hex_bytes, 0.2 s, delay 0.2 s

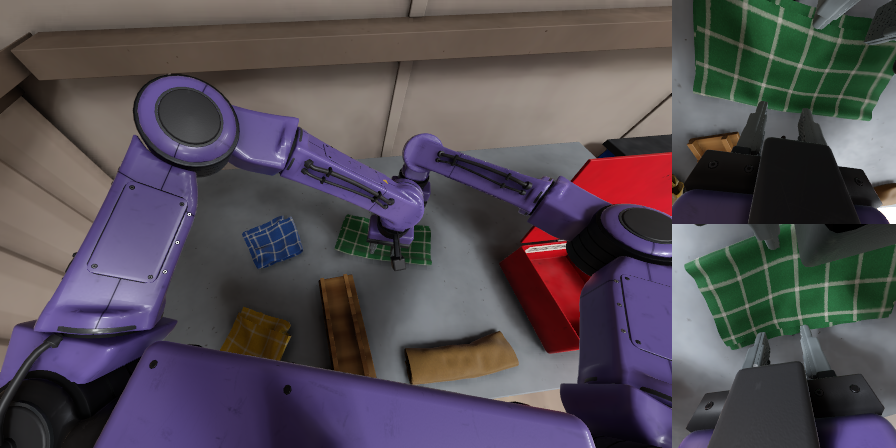R 181 551 394, -2 99 -11, -97 0 23, 42. L 121 551 293, 1 100 8, 98 0 -18, 42. Base. Head 9 56. Camera 599, 0 83 56, 100 0 0

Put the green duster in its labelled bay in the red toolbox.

7F984E7FC8008008008E87F88077FA7FC7F38298D8800800800800800
